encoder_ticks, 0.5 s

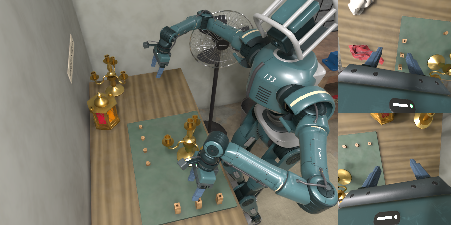R joints 99 66 -88 107 -100 87 35, 494 -339 274, 33 -8 -94, 9 -99 11, 80. L joints 85 64 -71 106 -104 94 32, 498 335 273, 31 8 -95, -11 -99 -11, 66. Torso joints 445. Base. Camera 652 745 1081, -14 -69 -72, -97 23 -3
3170,2801,1051,3268,914,3042,2442,80,3013,2772,1244,3252,869,3115,2416,66,445,0,0,2048

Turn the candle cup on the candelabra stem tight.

done
